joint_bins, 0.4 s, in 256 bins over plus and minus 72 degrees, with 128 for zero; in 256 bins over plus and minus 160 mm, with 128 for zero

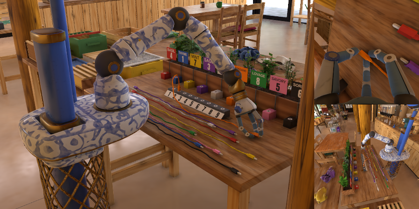R joints 7 59 -30 93 -16 20 -94, 497 -374 839, -1 -54 -84, 2 84 -54, 24, tips 0 -31 146, 12 7 147, -13 7 147. Torso joints 577. Base. Camera -537 -1203 1505, 52 77 -38, 82 -57 -4

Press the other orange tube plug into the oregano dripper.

97 152 99 133 129 122 157 41 128 128 128 127 129 128 128 128 128 128 128 128 128
